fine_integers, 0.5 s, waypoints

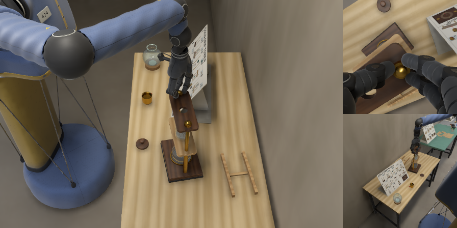R 716 -161 357, -1 0 -100, 30 95 0, 12, tips 0 -19 176, 15 12 177, -15 20 179. Base. Camera 924 -1182 1421, -15 64 -75, 97 23 1
71631,-16129,35696,-4732,-30992,16,1193,0,-1888,17593,1517,1155,17679,-1517,1954,17867,0,0,0

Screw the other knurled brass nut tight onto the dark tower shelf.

71706,-16189,35686,-9997,-29692,-27,1214,0,-1994,17593,1517,1170,17667,-1517,2206,17911,3,-18,-1
